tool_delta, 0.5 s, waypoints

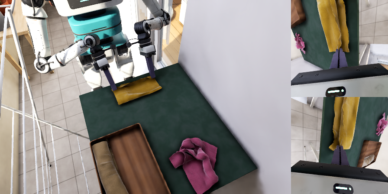R -192 745 587, 32 81 -49, 32 -58 -75, 3. L 16 748 672, 21 83 -51, -34 55 76, 3. Base. Camera 784, -3 82 57, 100 3 0

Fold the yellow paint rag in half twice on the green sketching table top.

R499494498500500500515 L501505502499500500515 B500500500
